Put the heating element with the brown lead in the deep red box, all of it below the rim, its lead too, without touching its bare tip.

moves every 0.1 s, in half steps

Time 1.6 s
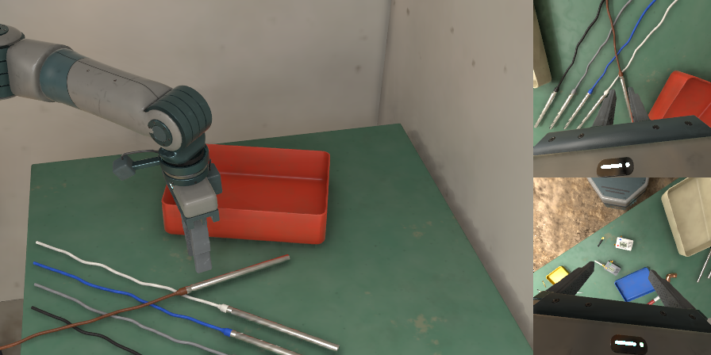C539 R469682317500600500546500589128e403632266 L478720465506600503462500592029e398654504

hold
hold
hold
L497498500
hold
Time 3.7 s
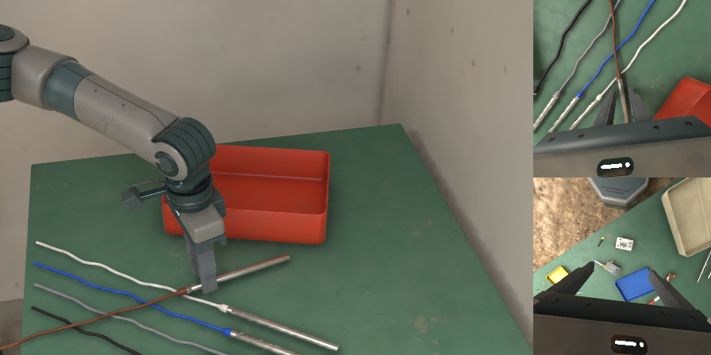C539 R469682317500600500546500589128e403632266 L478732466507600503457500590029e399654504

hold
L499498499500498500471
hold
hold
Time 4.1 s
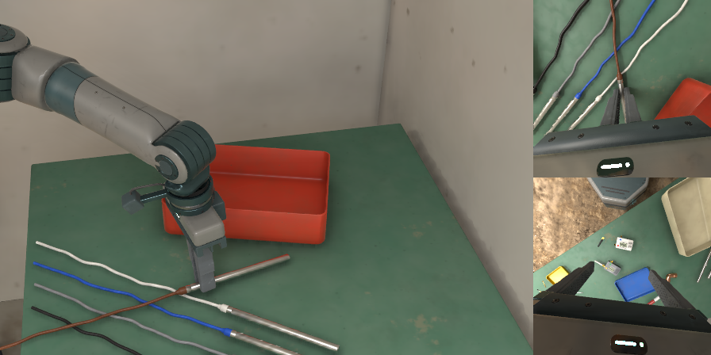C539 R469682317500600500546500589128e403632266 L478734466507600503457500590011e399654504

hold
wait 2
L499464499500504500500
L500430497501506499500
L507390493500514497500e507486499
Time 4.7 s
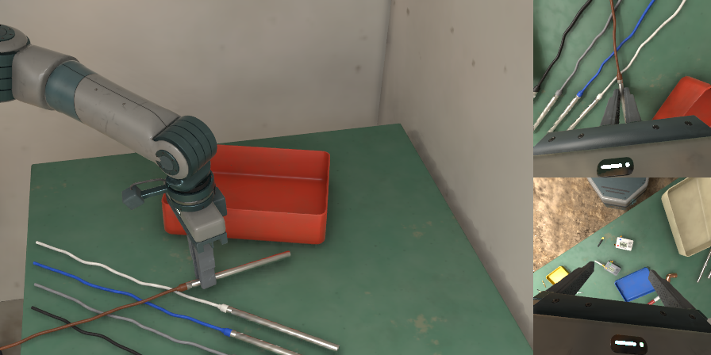C539 R469682317500600500546500589128e403632266 L479730466507600503458500591011e399654504

L512368489501520499500
L518356487500528500500
L523352484500534500500
L528350483501540499500
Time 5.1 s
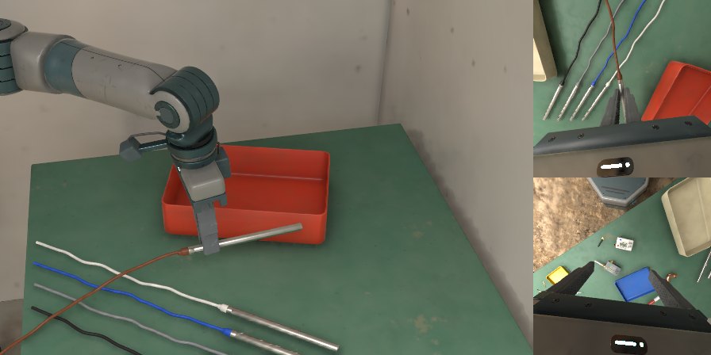C539 R469682317500600500546500589128e403632266 L482709464508600502470500595011e402651504

L529352481501544499500
L529354481503546497500
L529360479500548497500
L531366480502550496500
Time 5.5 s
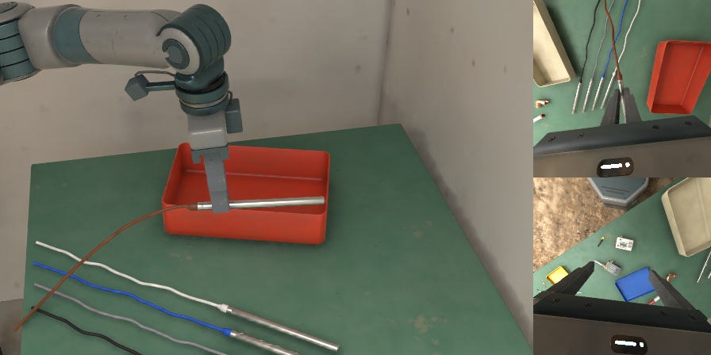C539 R469682317500600500546500589128e403632266 L486689462509600501491500600011e409642501

L531376480502552496500
L529388481500552494500
L526398481500552494500
L525408483499550493500
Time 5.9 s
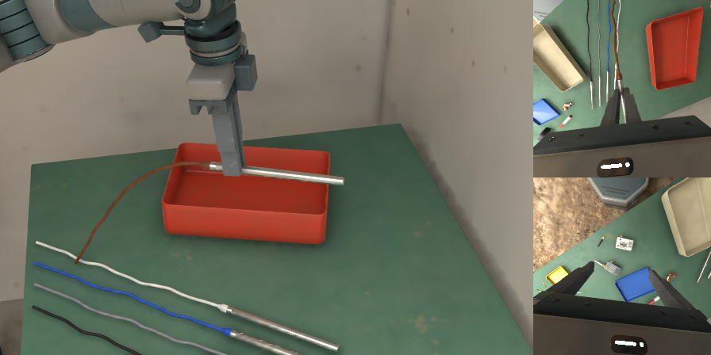C539 R469682317500600500546500589128e403632266 L492668459511599497523500597011e414632497

L525414483499550493500
L525424483497550494500
L525430483497550494500e527458476
L523438484496552493500e525464477
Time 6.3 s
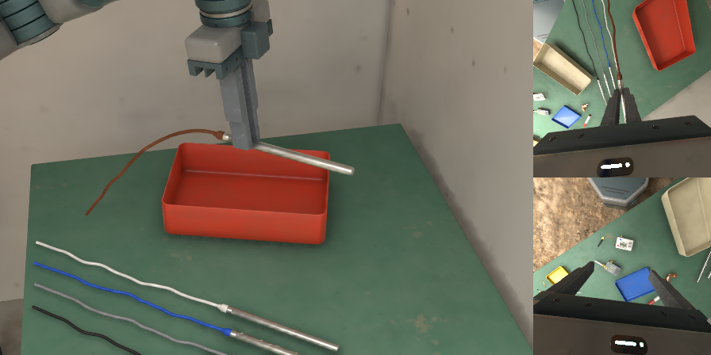C539 R469682317500600500546500589128e403632265 L497655456512599493550500587011e418624494

L522444485496552493500
L520452487496550493500
L519456485495550491500
L518462487495550491500
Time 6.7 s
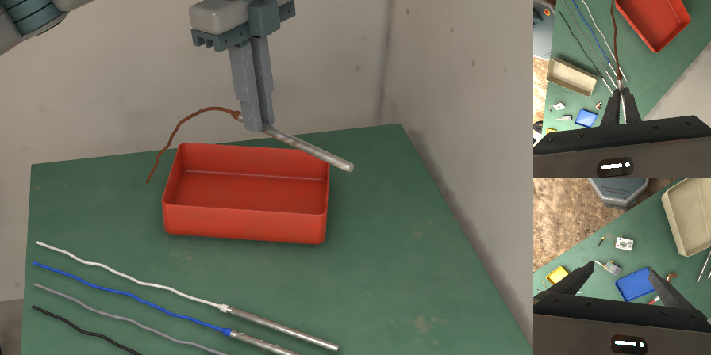C539 R469682317500600500546500589128e403632265 L500647454513598487572500569011e421619491

L518466487493550493500
L516472488493550493500
L515476489492550494500
L512480489492550494500
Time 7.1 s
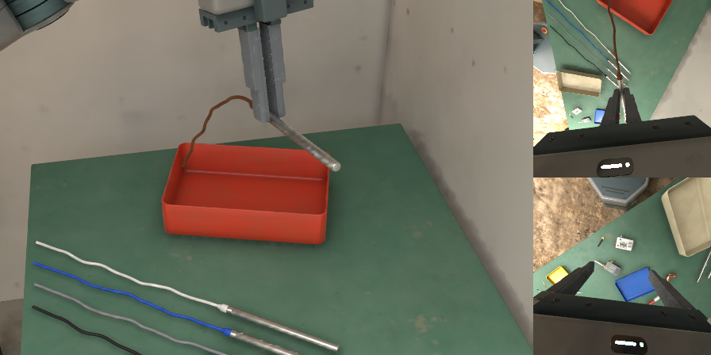C539 R469682317500600500546500589128e403632265 L504643452511597479589499546011e423615489

L512482489490550495500
L510486491490550495500
L509488492490548495500
L506492492489546497500
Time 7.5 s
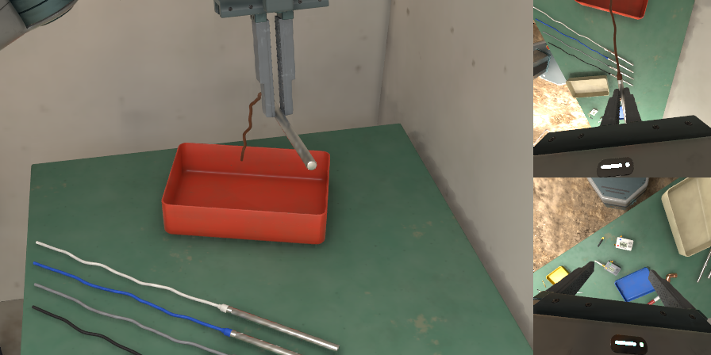C539 R469682317500600500546500589128e403632265 L506641451506596471598500520011e426612485

L505494493489542497500
L503494494490538498500
L500496497493530498500
hold
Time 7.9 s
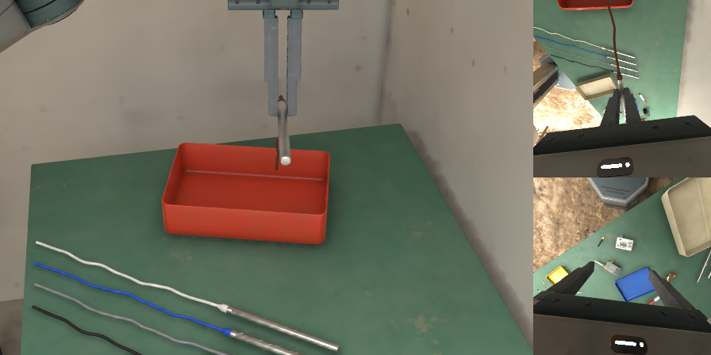C539 R469682317500600500546500589128e403632265 L507641450500594465600499498011e428610482

hold
L496496498500504500500
hold
hold
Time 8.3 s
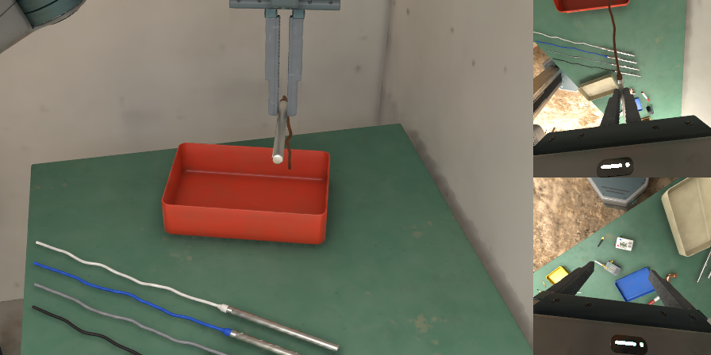C539 R469682317500600500546500589128e403632265 L507641450499594465600499493011e429610481

hold
hold
hold
hold
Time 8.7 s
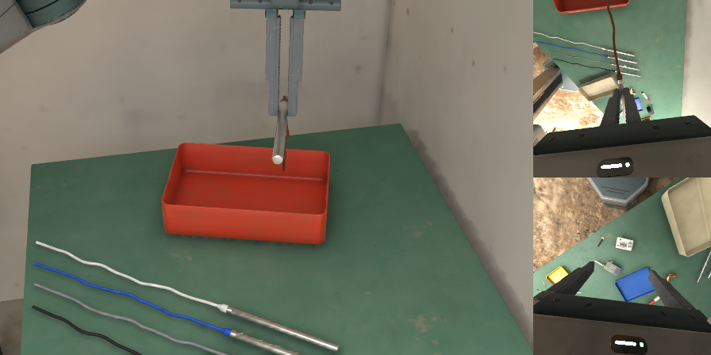C539 R469682317500600500546500589128e403632265 L507641450498594465600499493011e429610481

hold
hold
hold
hold
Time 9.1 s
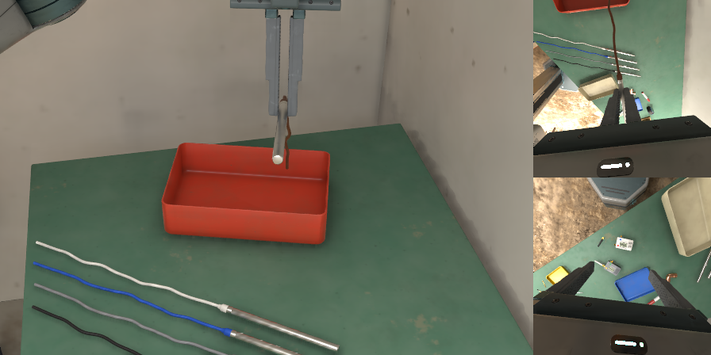C539 R469682317500600500546500589128e403632265 L507641450498594465600499493011e429610481

hold
hold
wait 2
L500524500499504501500
L503556500499508501500
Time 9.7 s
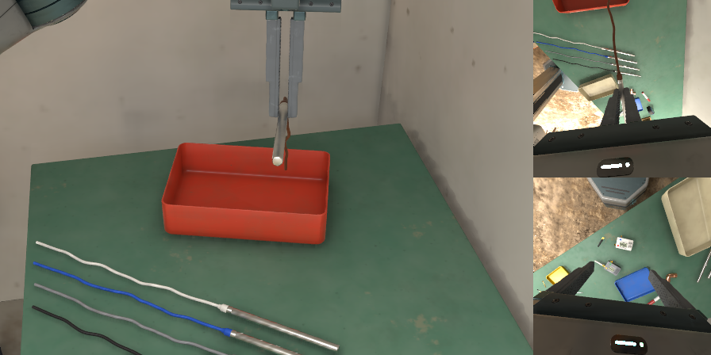C539 R469682317500600500546500589128e403632265 L507641450498594465600499493011e429610481

L506594500499512501500
L506618503e497536514
L497632514499498499500e479546533
L486632526500482500500e464560547
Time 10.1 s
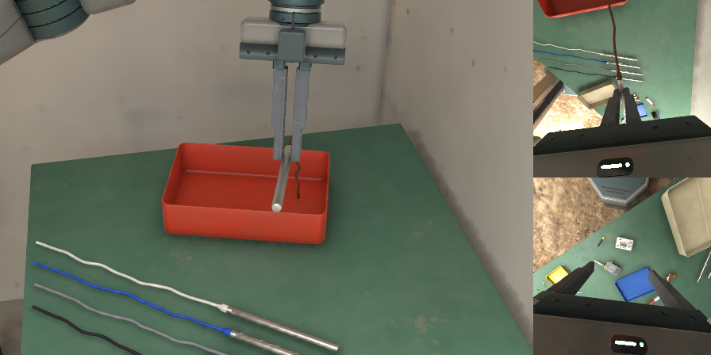C539 R469682317500600500546500589128e403632266 L509659450496594465599500488011e429616483

L474622543501468499500
L469608555501458499500
L467594562503452500500
L467586565503450500500
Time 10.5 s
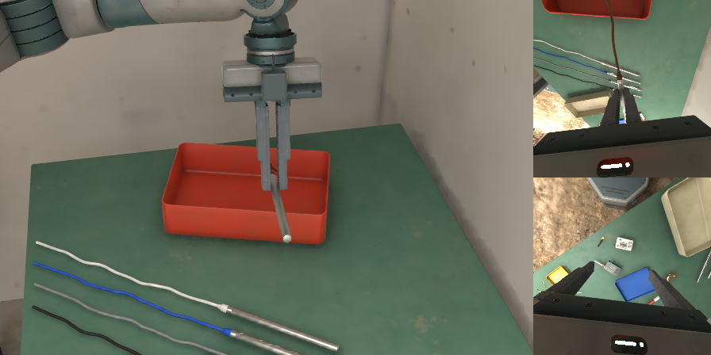C539 R469682317500600500546500589128e403632265 L505679460505594466599500512011e419629494

L469582569504450502500
L467580574504450502500
L468576581504450502500
L469572588504450502500
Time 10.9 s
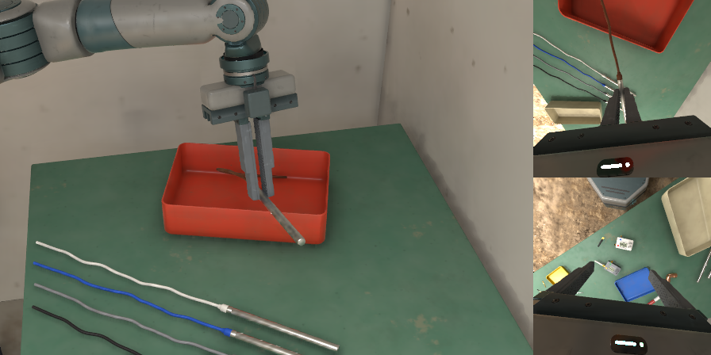C539 R469682317500600500546500589128e403632265 L500693472513595471592500540011e409642501

L472566591504450502500
L470562592503450503500
L471560589504450504500
L471560586504450504500e457540512
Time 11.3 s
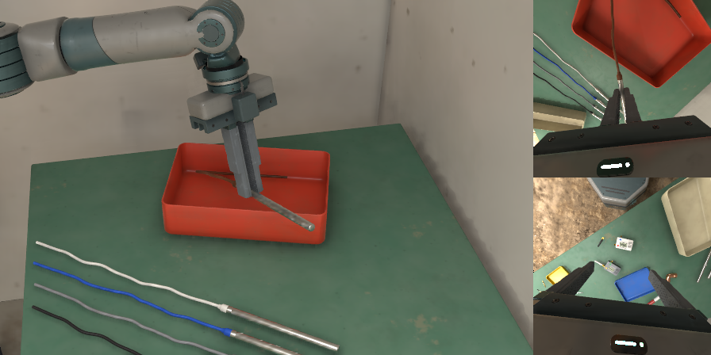C539 R469682317500600500546500589128e403632265 L496703487518596477577501564011e400653504

L471558584506450503500e458536511
L469554582506450503500e463530510
L471552575505450506500
L476550568505450506500
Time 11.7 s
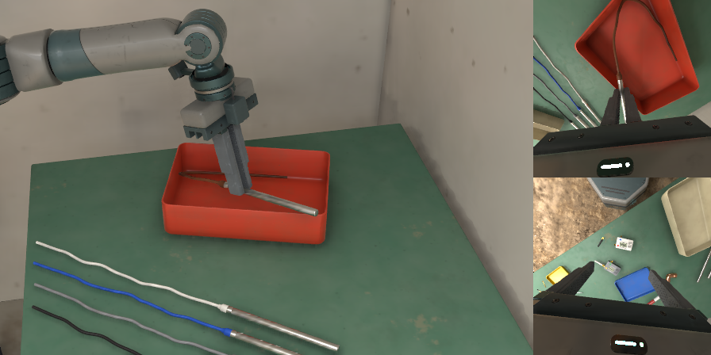C539 R469682317500600500546500589128e403632265 L492713500521597485557501582011e393659506

L479548557504450507500
L485546546504450507500
L489542535505452509500
L490544525504456510500
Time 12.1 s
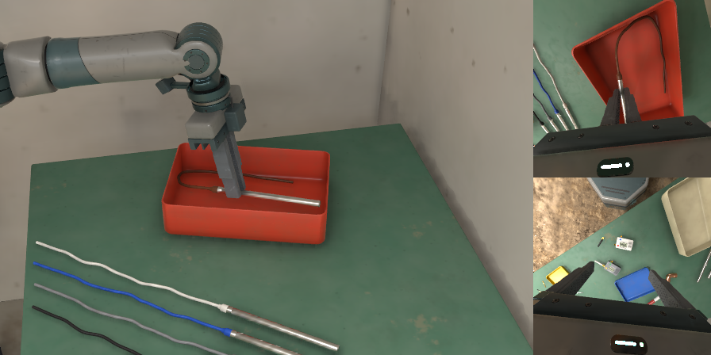C539 R469682317500600500546500589128e403632265 L490721507520598493532500595011e391661506

L492548515505466512500
L494556508504476513500
L494556503504486513500e534474493
L496550501502492511500e534468493
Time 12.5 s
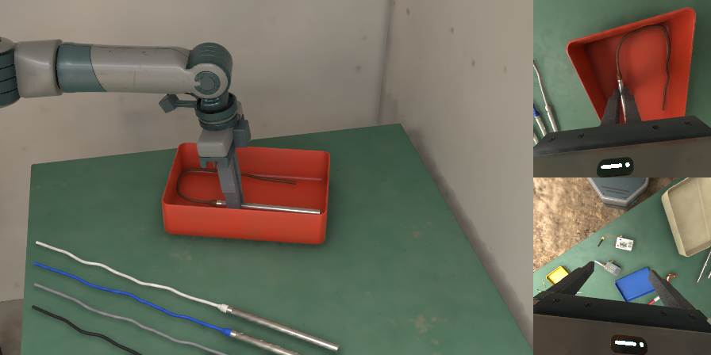C539 R469682317500600500546500589128e403632265 L490730509513599497519500598011e395659505

L494532500e526476495
L494516500501500504500e517488495
Le509492498
hold
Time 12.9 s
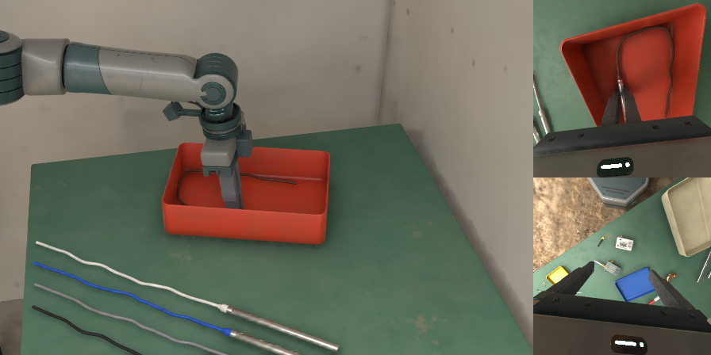C539 R469682317500600500546500589128e403632265 L489733509510599498518500598011e397656505

hold
hold
hold
L499496499500500500514
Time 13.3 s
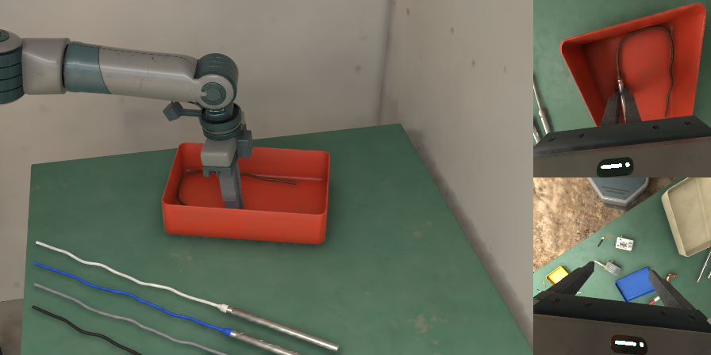C539 R469682317500600500546500589128e403632265 L489733509510599498518500598011e397656505

hold
hold
hold
L496482498
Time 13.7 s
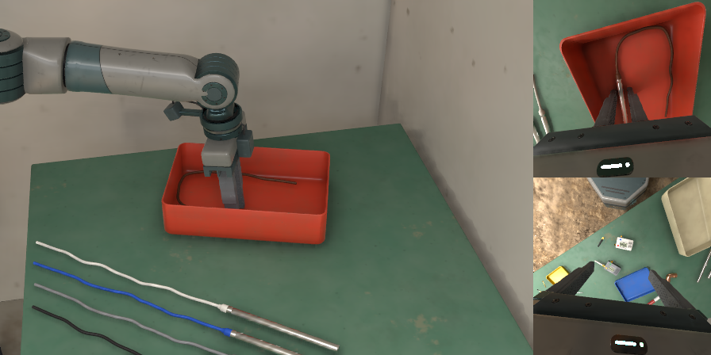C539 R469682317500600500546500589128e403632265 L490733509510599498518500598025e398656504

L496456498
L496424498
L496394498
L496374498
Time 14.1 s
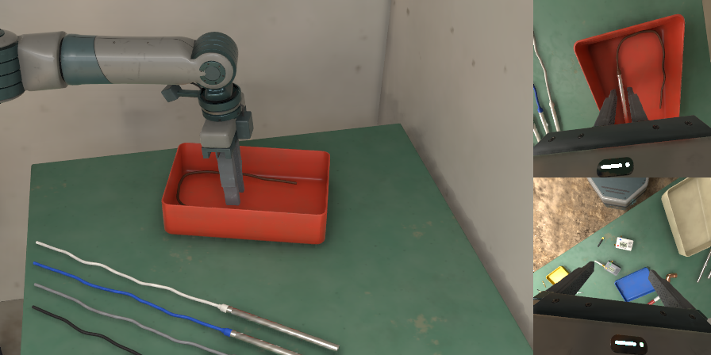C539 R469682317500600500546500589128e403632266 L489722509510599498518500598025e397656505

L496364498
L497372500500500500535
L497388500
L496418498
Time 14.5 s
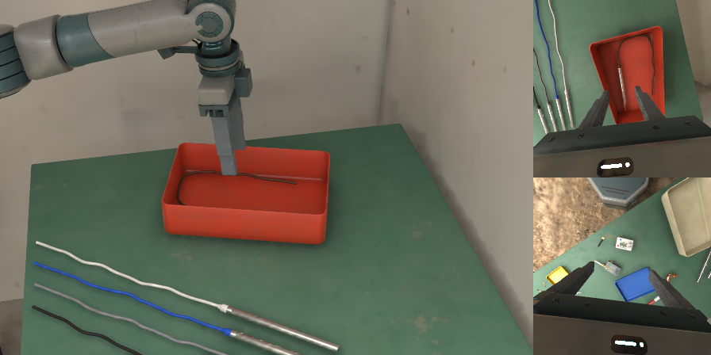C539 R469682317500600500546500589128e403632265 L489702509511599498518500598060e398654505

L496450498
hold
hold
hold
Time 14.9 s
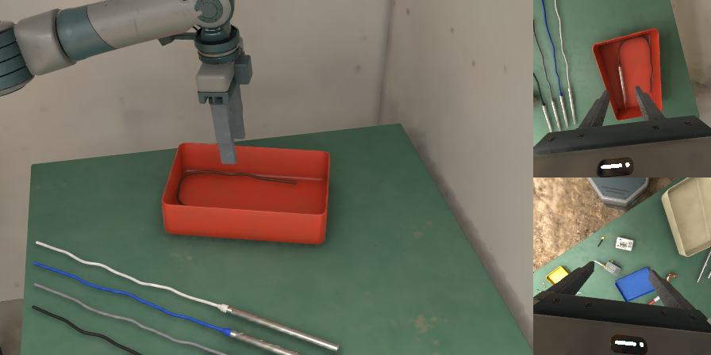C539 R469682317500600500546500589128e403632266 L489698509510599498518500598060e400653504

hold
hold
hold
hold
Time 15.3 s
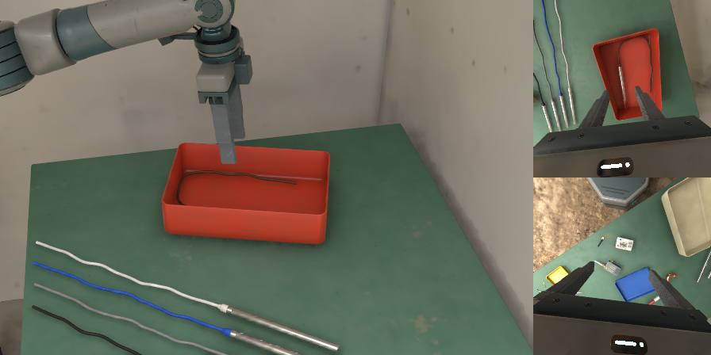C539 R469682317500600500546500589128e403632266 L489698509510599498518500598060e400652504

hold
hold
hold
hold
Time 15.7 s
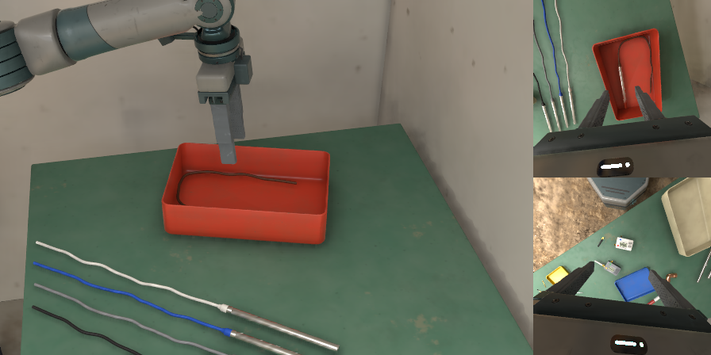C539 R469682317500600500546500589128e403632266 L489698509510599498518500598060e400652504

done
